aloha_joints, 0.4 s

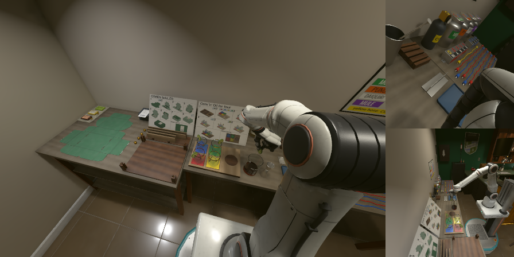R joints -3 13 114 -67 67 90, 582 -108 204, 0 -5 -100, 23 -97 5, 0, tips 21 55 176, 23 76 178, 9 64 89, -14 61 79, -31 59 72. Torso joints 566. Base. Camera 21 176 817, 70 17 -69, 24 -97 0
[-0.061, 0.226, 1.982, -1.167, 1.174, 1.577, 0.00, 0.021, 0.055, 0.176, 0.023, 0.076, 0.178, 0.009, 0.064, 0.089, -0.014, 0.061, 0.079, -0.031, 0.059, 0.072, 0.566, 0.000, 0.000, 0.000]

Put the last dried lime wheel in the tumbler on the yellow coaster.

[-0.294, 0.086, 2.121, -1.136, 1.165, 1.571, 0.00, 0.023, 0.067, 0.172, 0.025, 0.063, 0.173, 0.009, 0.064, 0.089, -0.014, 0.062, 0.079, -0.030, 0.059, 0.073, 0.566, 0.000, 0.000, 0.000]
